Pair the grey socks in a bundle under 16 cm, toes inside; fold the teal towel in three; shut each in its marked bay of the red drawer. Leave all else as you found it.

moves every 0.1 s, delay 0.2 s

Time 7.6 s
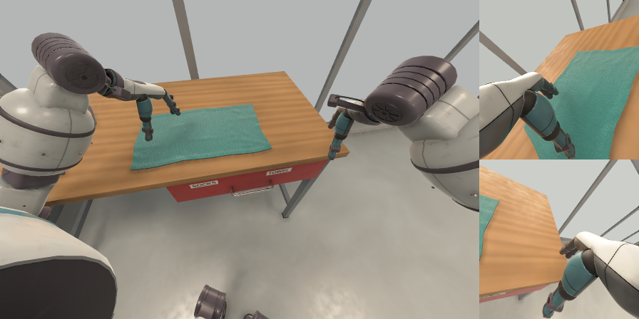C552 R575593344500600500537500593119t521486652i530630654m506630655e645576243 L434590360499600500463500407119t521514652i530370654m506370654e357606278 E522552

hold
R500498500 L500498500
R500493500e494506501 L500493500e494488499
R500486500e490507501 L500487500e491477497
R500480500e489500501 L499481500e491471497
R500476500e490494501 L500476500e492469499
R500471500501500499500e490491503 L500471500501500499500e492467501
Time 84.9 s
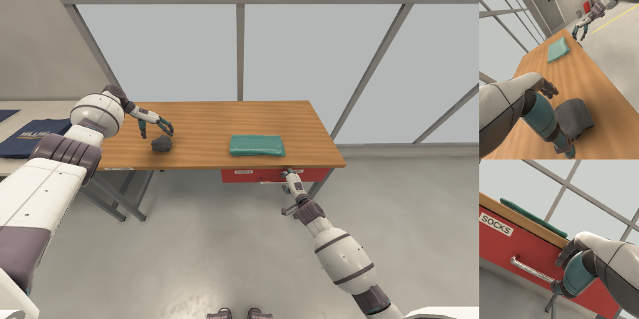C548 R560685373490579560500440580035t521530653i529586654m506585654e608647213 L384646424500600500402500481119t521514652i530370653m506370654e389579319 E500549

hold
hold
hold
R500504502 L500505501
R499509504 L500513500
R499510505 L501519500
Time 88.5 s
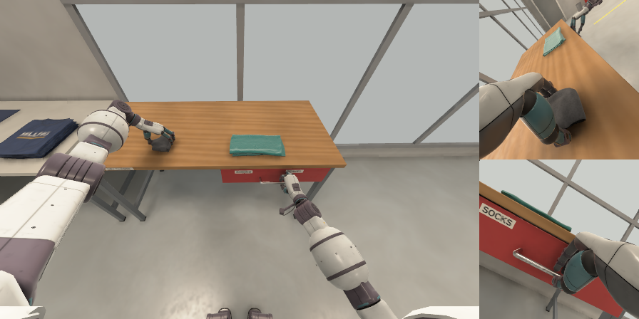C548 R559691376490579560500439580008t522541653i529569655m506571654e603650215 L385661425498599510402500480079t521490653i530392654m506389654e388590314 E500549

R500501501i500500499m500499500 Lt500495500i500506500m500505500
R500502501t501511497i500491497m500498499 Lt500495500i500506500m500505500
Rt502525492i499482494m500494497 Li500506500m500505500
Rt504536485i499474489m501489494 L499502500t500496500m500505500
R500502501t504535485i499474488m501488494 Lt501496500i500506500m500505500
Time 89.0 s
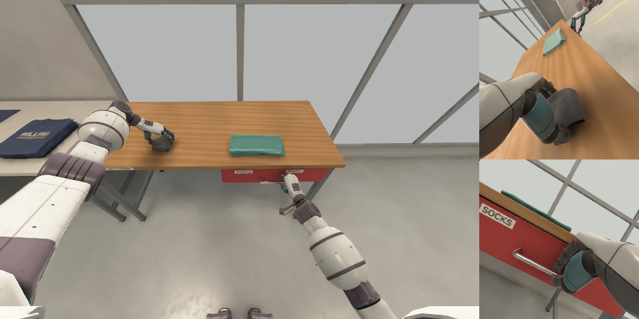C548 R559691376490579560500439580004t522543653i529567655m506569654e603650215 L385661425498599510402500480069t521486653i529396654m506396654e388590314 E500549

Rt504529488i500476489m501490495 Lt501496500m500505500
R500504503t503521492i499483493m500494498 L500503501t501496500i500505500m500505500
R500504502t503516494i500486494m500496498 L500503502t500496500i501505500m500505500
R501504502t503511496i501489495m499497499 Lm500505500
R501503502t503508498i502490497 Lt500496500i500505500m500505500
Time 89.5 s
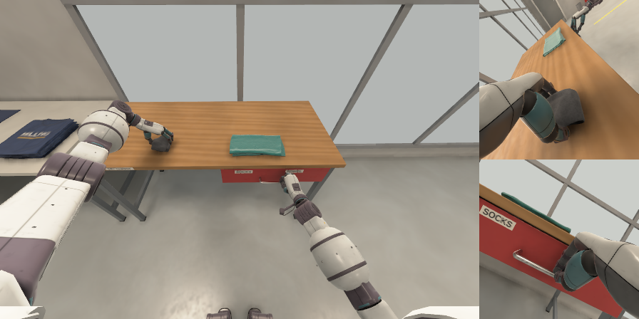C548 R559690376489579560500439579000t520551651i527563654m507566653e603650215 L385661425498599510402501480060t521482653i530401654m506404654e388590314 E500549

Rt501504500i500494498m500499500 Lt500496500i500505500m500505500
R501503502t501500501i500496499m500500501 Lt500496500m500505500
R501503501 Lt500496500i500505500m500505500
Ri500495498 Lt500496500m500505500
Rt501502500m500499500 Lt500496500i500505500m500505500
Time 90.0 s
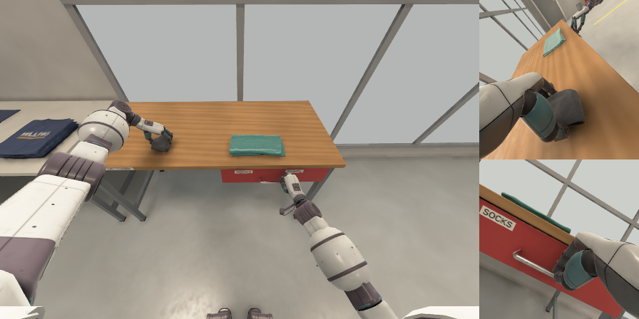C548 R559690375489579560500439579000t521550652i530563655m506566654e604650215 L385661425499599510402501480052t521479653i530404654m506411654e388590314 E500549

R501502501 L499503500t500496500i500505500m500505500
Lt500495500i500505500m500505500
Li500505500m500505500
Lt500495500i500505500m500505500
Lt500495500i500505500m500505500
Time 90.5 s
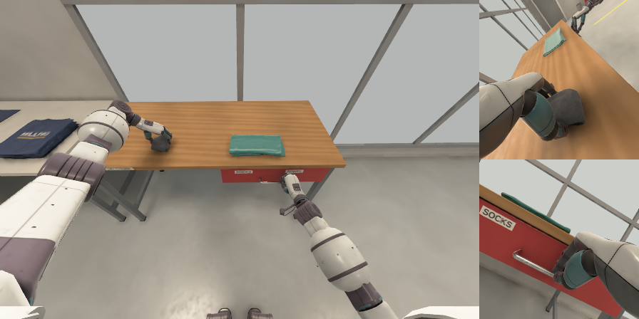C548 R559690375489579560500439580000t521549652i530563655m506566654e604649215 L385661425499599510402501480042t521475653i530407655m506418655e388590314 E500549

Lt500495500i500506500m500505500
Lt500495500i500506500m500506500
Lt500495500i500507500m500506500
R500502501 L498503500t500495500i500507500m500506500
Lt500495500i500508500m500506500
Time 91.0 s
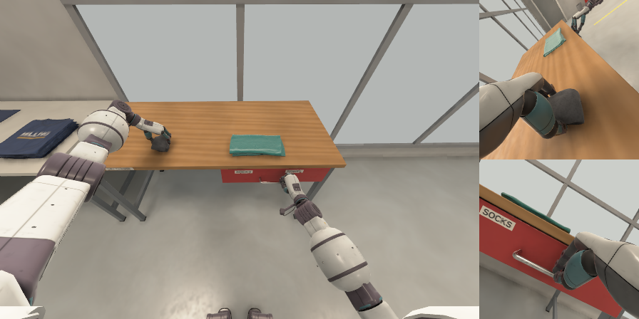C548 R559690375489579560500439580000t521549652i530563655m506566654e604649215 L385661425499599510402501480031t521469653i530411655m506425655e388590314 E500549

Lt500495500i500509499m500506499
Lt500494500i500509499m500507499
Lt500494500i500509499m500506499
Lt500494500m500506500
Lt500493499i500507499m500505499
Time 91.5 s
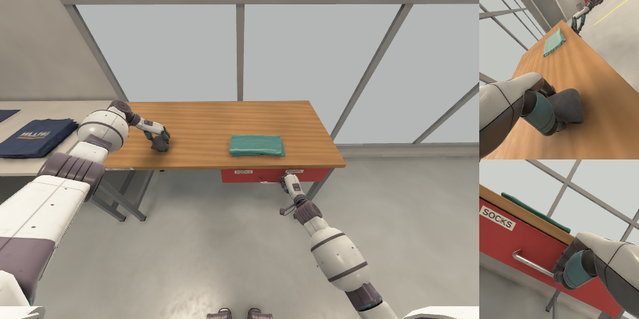C548 R559690375490579560500439580000t521549652i530563655m506566654e604649215 L385661425499599510402501480017t521464654i529420655m506434655e387590314 E500549

Lt500492499i500507499m500504499
L500503501t500496499
Li500506500
Li500506500
Li500506499
